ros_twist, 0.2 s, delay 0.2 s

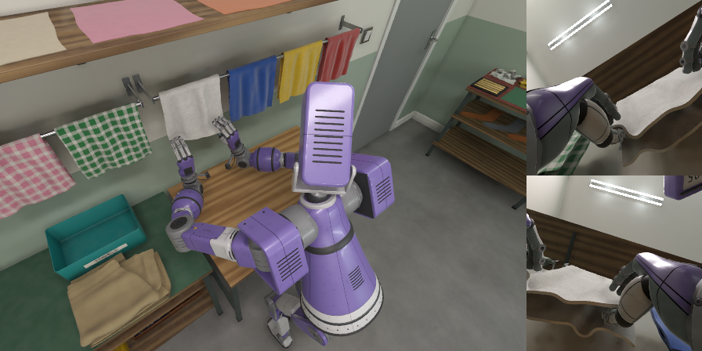R 631 30 379, 74 37 56, -60 0 80, 35, tips 15 22 124, 21 72 126, 4 72 125, -12 72 122. L 632 191 371, 79 -6 61, 61 -4 -79, 16, tips 16 -30 124, 21 -62 125, 4 -61 125, -13 -61 122. Base. Camera -171 398 1052, 52 -41 -75, -60 -80 2

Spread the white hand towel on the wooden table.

right_twist: {linear: {x: -0.007, y: -0.032, z: 0.004}, angular: {x: 0.00, y: 0.00, z: 0.00}}
right_gripper: {position: 0.035}
right_thumb: {thumb_x: 0.000, thumb_y: 0.000, thumb_z: 0.000}
right_index: {index_x: 0.000, index_y: 0.000, index_z: 0.000}
right_middle: {middle_x: 0.000, middle_y: 0.000, middle_z: 0.000}
right_ring: {ring_x: 0.000, ring_y: 0.000, ring_z: 0.000}
left_twist: {linear: {x: 0.004, y: -0.001, z: -0.009}, angular: {x: 0.00, y: 0.00, z: 0.00}}
left_gripper: {position: 0.003}
left_thumb: {thumb_x: 0.003, thumb_y: -0.012, thumb_z: 0.000}
left_index: {index_x: 0.000, index_y: 0.018, index_z: 0.000}
left_middle: {middle_x: 0.000, middle_y: 0.016, middle_z: 0.000}
left_ring: {ring_x: 0.000, ring_y: 0.021, ring_z: 0.000}
cmd_vel: {linear: {x: 0.000, y: 0.000}, angular: {z: 0.00}}
